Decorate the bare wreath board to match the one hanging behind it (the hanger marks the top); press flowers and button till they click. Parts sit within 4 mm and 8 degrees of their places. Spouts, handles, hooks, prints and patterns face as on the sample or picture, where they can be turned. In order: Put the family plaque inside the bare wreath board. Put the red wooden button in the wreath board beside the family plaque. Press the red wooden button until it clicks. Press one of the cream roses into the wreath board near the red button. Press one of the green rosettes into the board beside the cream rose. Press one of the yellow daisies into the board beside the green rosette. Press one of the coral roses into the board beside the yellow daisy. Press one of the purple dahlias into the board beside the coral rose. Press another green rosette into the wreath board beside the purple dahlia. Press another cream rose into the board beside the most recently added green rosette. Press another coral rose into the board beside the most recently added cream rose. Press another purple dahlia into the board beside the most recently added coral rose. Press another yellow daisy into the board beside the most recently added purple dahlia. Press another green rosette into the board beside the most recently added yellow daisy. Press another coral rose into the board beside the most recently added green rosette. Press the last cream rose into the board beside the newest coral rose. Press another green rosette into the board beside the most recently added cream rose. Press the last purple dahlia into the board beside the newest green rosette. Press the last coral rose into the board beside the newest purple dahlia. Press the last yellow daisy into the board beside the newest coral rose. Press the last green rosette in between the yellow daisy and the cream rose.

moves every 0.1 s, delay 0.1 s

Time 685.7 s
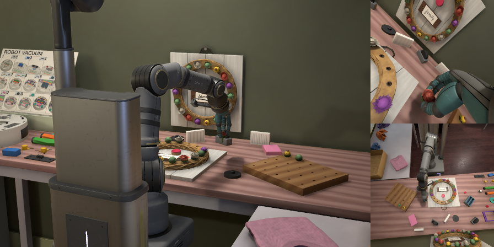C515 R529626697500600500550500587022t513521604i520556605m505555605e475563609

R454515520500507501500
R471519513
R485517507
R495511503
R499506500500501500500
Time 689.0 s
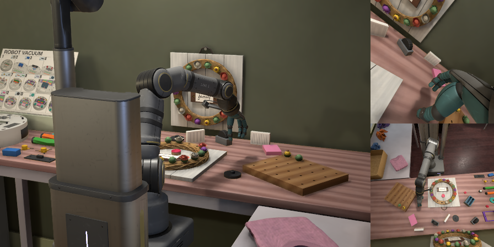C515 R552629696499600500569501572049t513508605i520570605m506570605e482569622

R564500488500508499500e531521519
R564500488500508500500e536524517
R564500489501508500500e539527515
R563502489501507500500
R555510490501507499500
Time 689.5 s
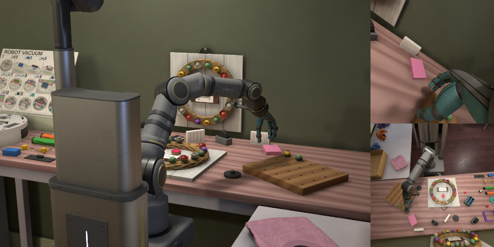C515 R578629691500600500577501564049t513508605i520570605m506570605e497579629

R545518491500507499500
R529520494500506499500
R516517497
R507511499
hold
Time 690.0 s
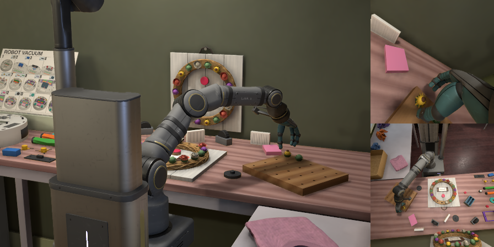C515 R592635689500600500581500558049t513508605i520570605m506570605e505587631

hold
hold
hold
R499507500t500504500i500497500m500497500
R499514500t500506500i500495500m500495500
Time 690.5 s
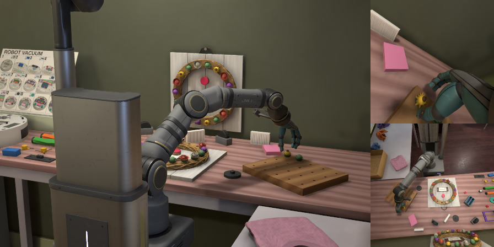C515 R592637689500600500582500558048t513509605i520570605m506569605e505587631

R499517500t500506500m500495500
R500513500t500505500i500495500m500495500
R500507500t500504500i500495500m500495500
Rt500504500i500495500m500495500
Rt500504500i500495500m500495500
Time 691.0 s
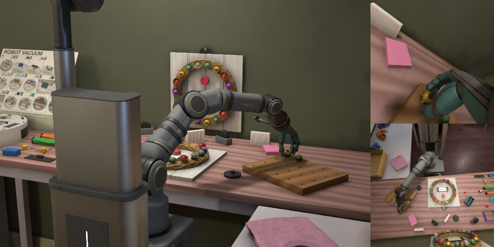C515 R592641689500600500582500558032t513516605i520562605m505561605e505588631

R500499500t500504500i500495500m500495500
R500491500t500499500i500495500m500499500
R499481500500499501500t500503499i500499499m500499499
R496465501500497500500t501510498i500497499m500496499
R489455502500494500500t501517496i499495498m500493498
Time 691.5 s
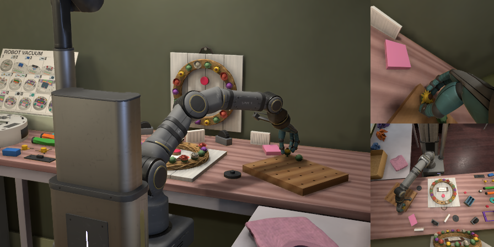C515 R592637689500600500581500559028t513518604i520558605m505558605e505587631

R474459507500493500500t501517496i499493499m500492498
R457471512500492500500i499491498m499492497
R444485516500492500500m499492497
R438494517500492500500
R437498517500492501500
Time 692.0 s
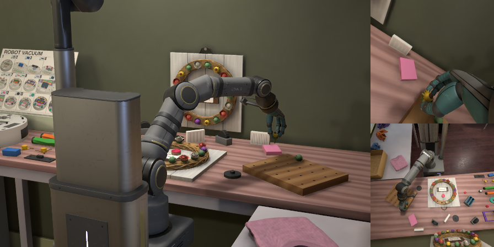C515 R576625694501600500574499567023t512521604i520556605m505556605e495577628

R437500518500492501500
R437500518500492501500e465483490
R436500518500492500500
R436500518500492500500
R436499518500492500500
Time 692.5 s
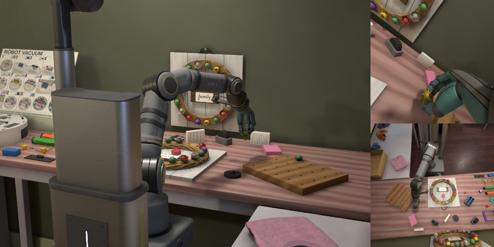C515 R550625701500600500567499575022t512522604i520556605m505556604e481570623

R437499518500492501500
R437500518499492501500
R437500518499492501500
R438502517500492500500
R445508516500492500500
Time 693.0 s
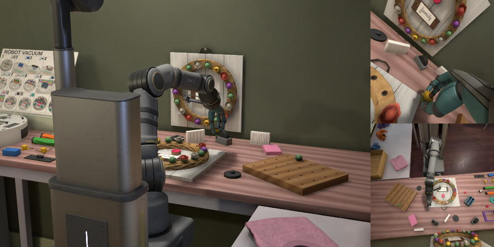C515 R525625708500600500558500582022t512522604i520556605m505556604e472567619

R455516513500492500500
R471519508500494501500
R485517504500496501500
R494511501
hold
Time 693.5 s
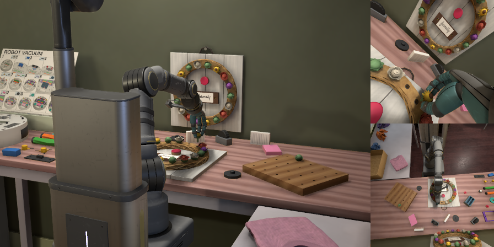C515 R512632712500600500551500586023t512521604i520556605m505556604e469567619

hold
hold
hold
R501504500t503521494i498490497m500491497
R500509500t503523493i498489497m500490496
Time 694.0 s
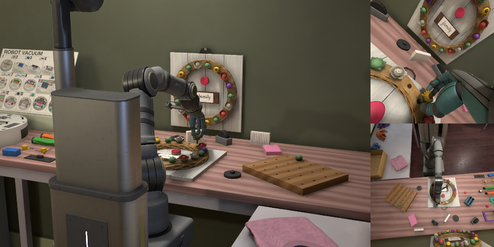C515 R512632712500600500551500586025t512520604i520557605m505557605e469567619

R500515500
R500519500
R501519500
R501516500
R501510500
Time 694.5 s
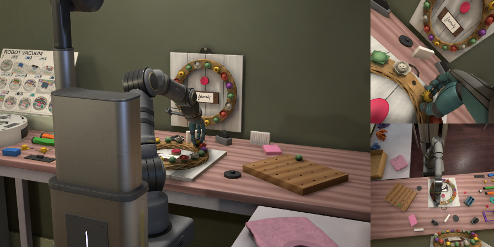C515 R512638712500600500551500586025t513519604i520557605m505557605e469568621

hold
R500506500
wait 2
R500502500t501512498i499494499m500495499
R500498500t500499500i500499500m500499500
R500490500499501500500i500501500m500501500
R503482499500502500500t500499500i500502500m500501500
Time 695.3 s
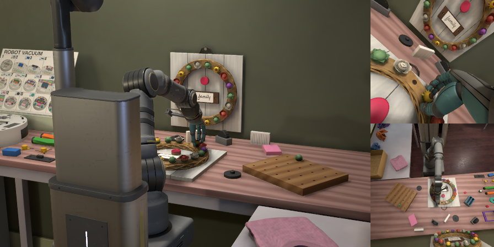C515 R512638712500600500551500586028t512518605i520558605m505558605e469568620

R516474494500504500500t500499500i500502500m500502500
R532471488500506500500t500498500i500502500m500502500
R548479481500508500500t500493500i500508500m500508500
R558488477500509500500t500491500i500510500m500510500
R564495475500509500500t500493500
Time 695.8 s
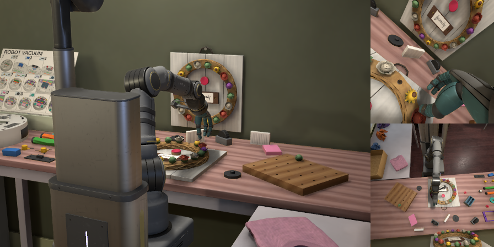C515 R522630708500600500557500582038t512513605i520564606m505564605e472566618

R566499475500509500500m501504500e517504507
R567500474500509500500t500499500
R567500474500509499500
R566500474500509499500
R566500475500509499500
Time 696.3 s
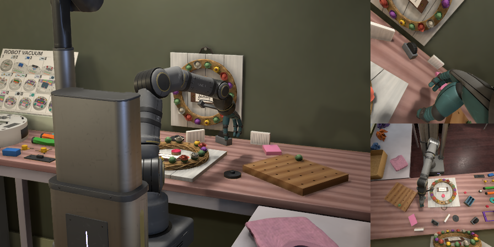C515 R548629698500600500567500574049t512508605i520570605m506570605e480569621

R566500475500509500500
R567500474500509500500
R566500474500509500500
R566500474500509500500
R566500474500509500500
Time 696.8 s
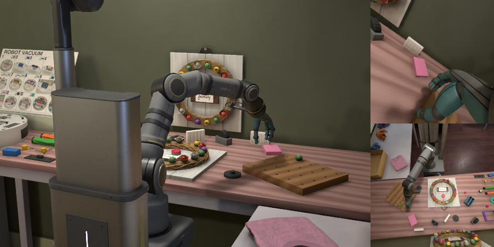C515 R575629687500600500576501565049t512508605i520570605m506570605e494575625

R564502475500509499500
R557509478500509499500
R545517483501509499500
R529520489
R515518494500504500500
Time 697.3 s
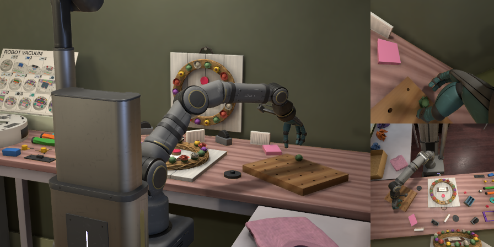C515 R598632679500600500583500555049t512508605i520570605m506570605e508585627

R506511498500502500500
hold
hold
hold
hold
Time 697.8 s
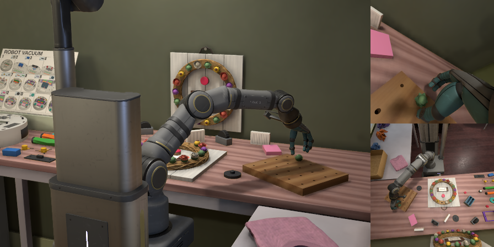C515 R600636678500600500585500553049t512508605i520570605m506570605e509586627

R500508500t500505500i500495500m500495500
R500515500
R500517500i500495500m500495500
R500512500t500504500i500495500m500495500
R500507500t500504500i500495500m500495500
Rt500504500i500495500m500495500
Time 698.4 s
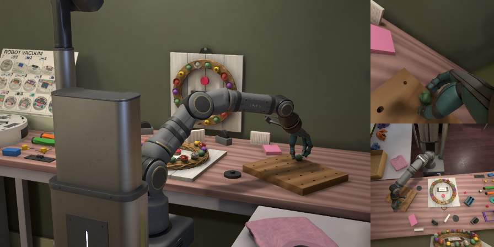C515 R600641678500600500585500553037t512514605i520563606m506563605e509587628

Rt500504500i500494500m500495500
R500498500t500505500i500494500m500495500
R500491499t500500499i500494500m500495500
R499480500500498500500t501505499i500498499m500499499
R496465501500496500500t501512497i499496498m499497498
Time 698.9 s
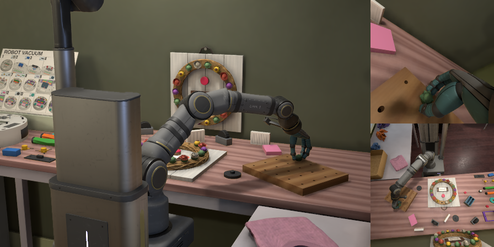C515 R600640678500600500585500553029t512516605i520557606m506557606e509587627

R489454504500494500500t502518496i499494498m499495498
R472459512500493500500i499493498m500494498e480482498
R454472520500492500500t501515497i499491498m500493498e466476500
R440486526500492500500i499490498m500492498
R434494528500492500500
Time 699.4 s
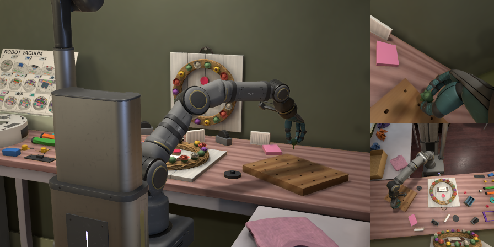C515 R591626682500600500580500560023t513521604i520557605m505557605e501579626

R432498529500492500500
R432500529500492500500
R432500529500492500500
R432500529500492501500
R432500529500492501500
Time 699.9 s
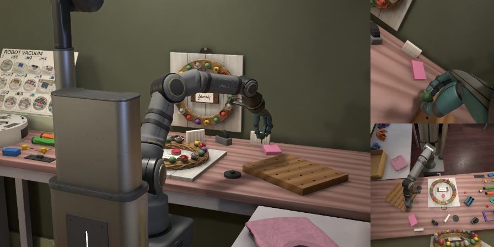C515 R564625693501600500573499569022t513521604i520555605m505555605e485571623

R432500529500492501500
R432500529500492500500
R432500529500491500500t500514496i499493498
R432500529499491500500e475498499
R432500529499492501500
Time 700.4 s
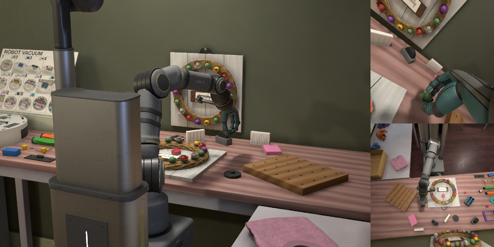C515 R536625705501600501564499577022t513521604i520555605m505555605e474568621

R432500529500492501500
R434501529500492501500
R443508525500492500500
R454516520500492500500
R471520512500494500500
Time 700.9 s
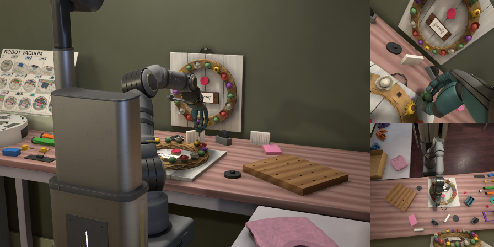C515 R510627717500600500555500583022t513521604i520555605m505555605e466569623

R485517506500496501500
R495511502
hold
R501502500
hold
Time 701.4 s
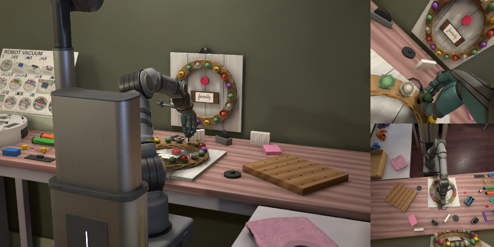C515 R504632719500600500551500586024t512520604i520556605m505556605e466570624

hold
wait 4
R502504500t502522494i498489497m500490496
R503508500t502523493
R502514500i498488496
R501517500
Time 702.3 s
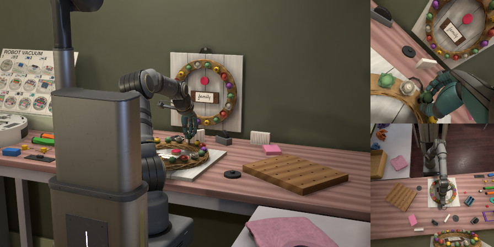C515 R505634719500600500551500586026t512519604i521557605m506557605e466570624

R500517500
R501515500
R501511500
hold
hold
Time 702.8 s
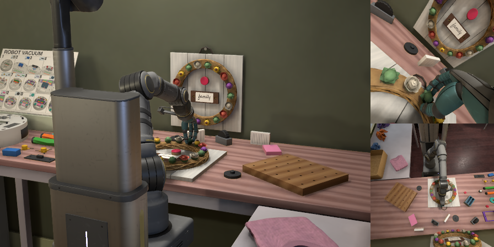C515 R505639719500600500551500586025t512519604i521556605m506557605e466571625

hold
R501502500t502518496i498491498m499492497
R501498500t501506499i499497499m500497499
R501491500t500499500i500501500m500501500
R501482499t500499500i500501500
R500467497t500499500i500501500m500501500
R499454493t500498500i500502500m500502500
